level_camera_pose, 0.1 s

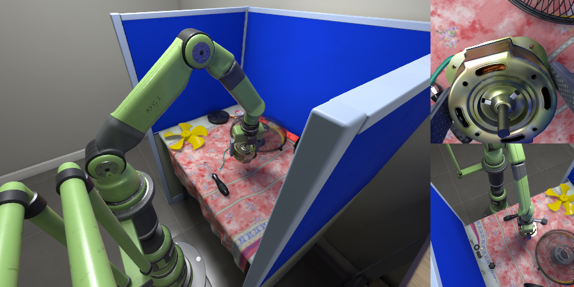R 122 524 564, -2 99 17, 98 -2 21, 100. Camera 645, 0 65 76, 100 0 0
R530631391498599517598498521100

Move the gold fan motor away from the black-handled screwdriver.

R532627389499600504596500527090
